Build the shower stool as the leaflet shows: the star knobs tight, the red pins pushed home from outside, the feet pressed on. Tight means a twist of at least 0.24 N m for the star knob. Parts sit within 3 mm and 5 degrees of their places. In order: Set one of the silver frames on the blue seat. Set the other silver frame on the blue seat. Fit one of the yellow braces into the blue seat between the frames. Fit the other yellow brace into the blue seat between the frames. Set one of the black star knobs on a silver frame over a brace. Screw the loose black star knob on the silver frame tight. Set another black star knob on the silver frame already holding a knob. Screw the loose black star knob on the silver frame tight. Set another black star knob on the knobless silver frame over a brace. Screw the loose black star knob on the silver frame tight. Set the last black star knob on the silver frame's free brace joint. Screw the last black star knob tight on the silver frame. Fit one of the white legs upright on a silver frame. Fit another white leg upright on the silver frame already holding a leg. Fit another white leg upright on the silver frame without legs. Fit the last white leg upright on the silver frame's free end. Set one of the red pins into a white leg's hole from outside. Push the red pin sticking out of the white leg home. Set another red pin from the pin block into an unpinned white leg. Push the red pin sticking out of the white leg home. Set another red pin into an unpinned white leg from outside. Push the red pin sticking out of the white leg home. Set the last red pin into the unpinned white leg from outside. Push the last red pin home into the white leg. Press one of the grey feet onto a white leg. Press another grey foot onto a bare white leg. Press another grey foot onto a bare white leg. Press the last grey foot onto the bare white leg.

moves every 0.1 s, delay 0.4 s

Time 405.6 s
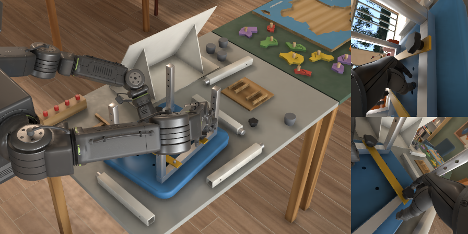C541 R523776549500600500533500594048t513498604i512580605m506536562r492534555l482533549e499695465 L486787560542590505487501599005t512472603i513446605m505464562r492466555l482467549e400719570

Lt502508501
R500501500 Li500493502
R501502500 Lt503505501i500493501
Li500492501
hold
Lt503503501i500492501
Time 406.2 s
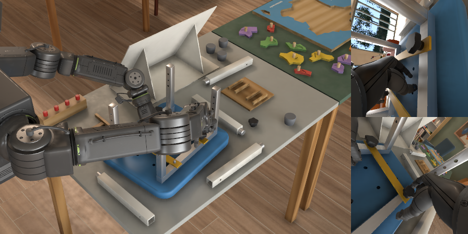C541 R523776549500600500534500594048t513498604i512580605m506536562r492534555l482533550e499694465 L486787560542590505487501599011t512478605i513446606m505464562r492466555l482467550e400719570

hold
hold
R499499497 Lt504503500
R499498493500499500500
R505498487
R510499481 Li500492501
